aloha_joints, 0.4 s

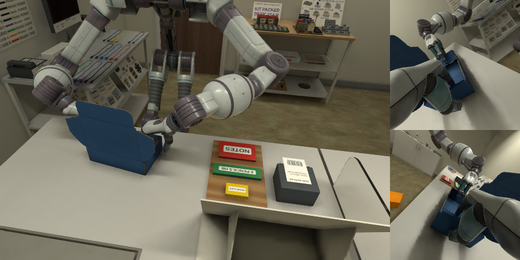R joints 53 36 -29 103 84 -70 -50, 653 -93 54, 3 28 -96, 15 95 28, 28, tips 21 28 153, 21 98 154, 9 54 92. L joints 78 45 -62 94 100 -66 -62, 679 123 47, 1 -10 -100, 11 99 -10, 23, tips 21 -28 153, 22 -88 155, 9 -54 93. Torso joints 433. Base. Camera 1353 363 681, -79 -11 -61, -16 99 3
[1.367, 0.790, -1.074, 1.644, 1.738, -1.156, -1.090, 0.19, 0.021, -0.028, 0.153, 0.022, -0.088, 0.155, 0.009, -0.054, 0.093, 0.927, 0.627, -0.514, 1.793, 1.473, -1.221, -0.869, 0.23, 0.021, 0.028, 0.153, 0.021, 0.098, 0.154, 0.009, 0.054, 0.092, 0.433, 0.000, 0.000, 0.000]

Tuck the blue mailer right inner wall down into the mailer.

[1.363, 0.784, -1.078, 1.630, 1.739, -1.159, -1.096, 0.19, 0.021, -0.027, 0.153, 0.022, -0.088, 0.154, 0.008, -0.055, 0.097, 0.980, 0.638, -0.571, 1.812, 1.380, -1.276, -0.784, 0.21, 0.021, 0.031, 0.153, 0.021, 0.098, 0.154, 0.009, 0.054, 0.093, 0.432, 0.000, 0.000, 0.000]
